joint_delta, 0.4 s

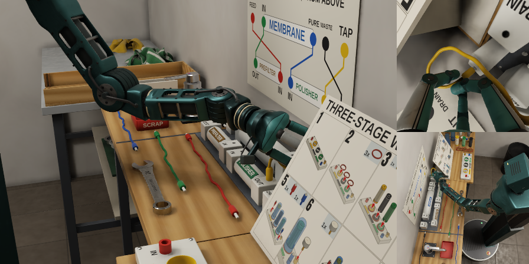R joints 49 29 65 -74 -34 -56, 480 -552 111, 58 -65 -49, 47 76 -44, 15, tips 0 -16 153, -13 -8 128, -14 8 153. Torso joints 657. Base. Camera -184 -1300 538, 44 83 -34, 88 -48 -3

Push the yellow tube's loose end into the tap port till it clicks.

R499496506503497500485t500515496i501500501m516491492 B500500500
